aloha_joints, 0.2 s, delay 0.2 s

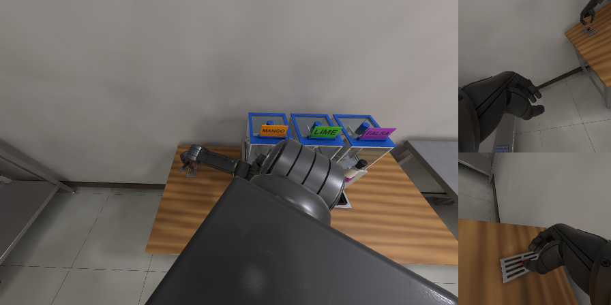R joints 9 28 -13 82 12 -51 29, 529 -336 75, 2 0 -100, 97 -24 2, 21, tips 13 22 105, 20 56 106, 5 56 105, -8 34 56, -17 33 50. L joints 68 66 -77 106 81 -49 -2, 523 248 314, 0 0 -100, -76 64 0, 13, tips 13 -27 104, 20 -52 105, 5 -52 105, -8 -34 55, -18 -32 50. Torso joints 833. Base. Head -57 52. Camera 94 -64 770, 33 -52 -79, -84 -54 0
[1.194, 1.157, -1.341, 1.848, 1.410, -0.856, -0.026, 0.16, 0.013, -0.027, 0.104, 0.020, -0.052, 0.105, 0.005, -0.052, 0.105, -0.008, -0.034, 0.055, -0.018, -0.032, 0.050, 0.153, 0.493, -0.235, 1.431, 0.213, -0.882, 0.506, 0.26, 0.013, 0.022, 0.105, 0.020, 0.056, 0.106, 0.005, 0.056, 0.105, -0.008, 0.034, 0.056, -0.017, 0.033, 0.050, 0.833, 0.000, 0.000, 0.000, -1.000, 0.902]

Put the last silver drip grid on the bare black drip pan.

[1.194, 1.157, -1.341, 1.849, 1.411, -0.856, -0.026, 0.15, 0.013, -0.027, 0.105, 0.020, -0.051, 0.105, 0.005, -0.051, 0.105, -0.009, -0.034, 0.055, -0.018, -0.032, 0.050, 0.228, 0.511, -0.276, 1.208, 0.329, -0.730, 0.375, 0.26, 0.013, 0.022, 0.105, 0.020, 0.056, 0.106, 0.005, 0.056, 0.106, -0.008, 0.034, 0.056, -0.017, 0.033, 0.050, 0.832, 0.000, 0.000, 0.000, -0.999, 0.902]
